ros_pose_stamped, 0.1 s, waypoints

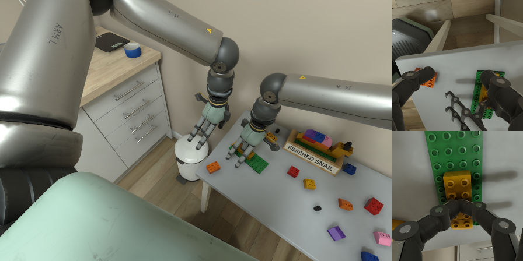R 530 -8 45, 3 0 -100, -91 41 -2, 0, tips 0 -6 142, 23 91 138, 0 5 146, -23 92 138. L 502 134 118, 0 0 -100, 91 -42 0, 53, tips 0 36 145, 23 -101 131, 0 -34 147, -23 -101 131. Base. Camera 118 31 627, 55 26 -79, 42 -91 0
right_pose: {position: {x: 0.5297, y: -0.0077, z: 0.0451}, orientation: {x: -0.544, y: 0.839, z: -0.006, w: 0.012}}
right_gripper: {position: 0.0000}
right_thumb: {thumb_x: 0.0000, thumb_y: -0.0057, thumb_z: 0.1425}
right_index: {index_x: 0.0230, index_y: 0.0913, index_z: 0.1384}
right_middle: {middle_x: 0.0000, middle_y: 0.0052, middle_z: 0.1460}
right_ring: {ring_x: -0.0230, ring_y: 0.0923, ring_z: 0.1377}
left_pose: {position: {x: 0.5024, y: 0.1336, z: 0.1182}, orientation: {x: 0.841, y: 0.541, z: -0.001, w: 0.002}}
left_gripper: {position: 0.0529}
left_thumb: {thumb_x: 0.0000, thumb_y: 0.0361, thumb_z: 0.1450}
left_index: {index_x: 0.0230, index_y: -0.1007, index_z: 0.1309}
left_middle: {middle_x: 0.0000, middle_y: -0.0345, middle_z: 0.1465}
left_ring: {ring_x: -0.0230, ring_y: -0.1007, ring_z: 0.1309}
base: {forward: 0.0000, left: 0.0000, turn_left: 0.000}

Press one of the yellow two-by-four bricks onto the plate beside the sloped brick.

right_pose: {position: {x: 0.5266, y: -0.0071, z: 0.0268}, orientation: {x: -0.546, y: 0.838, z: -0.002, w: 0.006}}
right_gripper: {position: 0.0006}
right_thumb: {thumb_x: 0.0000, thumb_y: 0.0190, thumb_z: 0.1277}
right_index: {index_x: 0.0230, index_y: 0.0940, index_z: 0.1361}
right_middle: {middle_x: 0.0000, middle_y: -0.0342, middle_z: 0.1161}
right_ring: {ring_x: -0.0230, ring_y: 0.0939, ring_z: 0.1363}
left_pose: {position: {x: 0.5048, y: 0.1347, z: 0.1166}, orientation: {x: 0.841, y: 0.541, z: -0.002, w: 0.000}}
left_gripper: {position: 0.0536}
left_thumb: {thumb_x: 0.0000, thumb_y: 0.0370, thumb_z: 0.1448}
left_index: {index_x: 0.0230, index_y: -0.1021, index_z: 0.1296}
left_middle: {middle_x: 0.0000, middle_y: -0.0352, middle_z: 0.1462}
left_ring: {ring_x: -0.0230, ring_y: -0.1021, ring_z: 0.1296}
base: {forward: -0.0001, left: 0.0000, turn_left: 0.001}
